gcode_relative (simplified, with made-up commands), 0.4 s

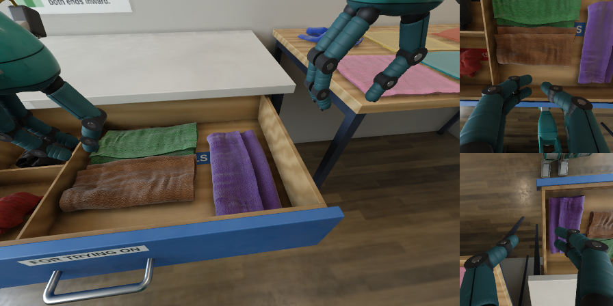R 404 -190 927, -1 -1 -100, -2 100 -1, 58, tips 0 -38 146, 12 37 147, -12 37 147. L 387 178 882, 12 0 -99, 0 -100 0, 14, tips 0 16 145, 12 -15 146, -12 -15 146. Base. Head -6 46. Camera 189 -8 1048, 69 -7 -72, -10 -100 0

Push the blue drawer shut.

T1 G91 G1 X2.1 Y-12.4 Z4.5 A0.0 B0.0 C0.0 S58.5
T2 G91 G1 X-35.6 Y5.5 Z-6.3 A-0.1 B-0.9 C0.0 S14.1
